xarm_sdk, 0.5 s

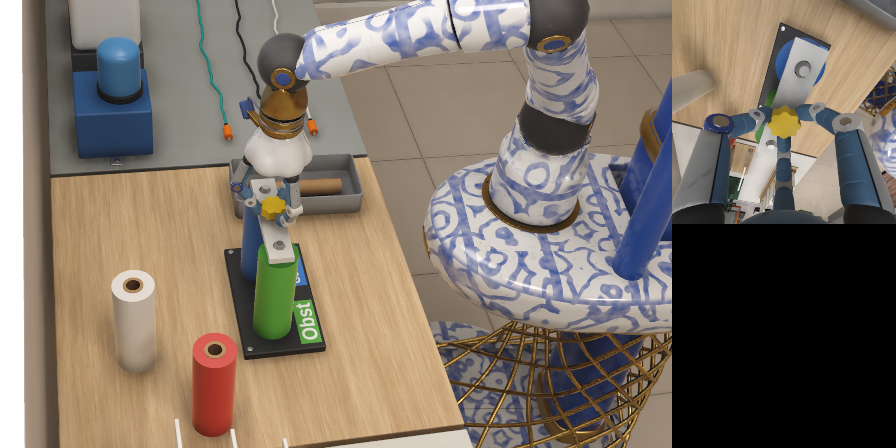R 487 113 209, 0 1 -100, -100 5 0, 30, tips 0 -23 146, 22 11 146, -19 11 146. Base. Camera 597 1152 1212, -14 -70 -70, -99 9 11
arm.set_servo_cartesian([487.1, 113.2, 209.3, -179.8, 0.4, -92.8])
arm.set_gripper_position(182)
arm.move_thumb(0.0, -22.9, 146.2)
arm.move_index(21.7, 10.9, 146.0)
arm.move_middle(-19.5, 11.2, 145.6)
base.move(0.0, 0.0, 0.0)

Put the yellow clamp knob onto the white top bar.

arm.set_servo_cartesian([487.2, 114.8, 210.7, -179.7, 0.4, -63.9])
arm.set_gripper_position(242)
arm.move_thumb(0.0, -28.4, 146.4)
arm.move_index(26.8, 13.1, 145.6)
arm.move_middle(-23.9, 14.0, 145.6)
base.move(-0.1, -0.1, 0.0)
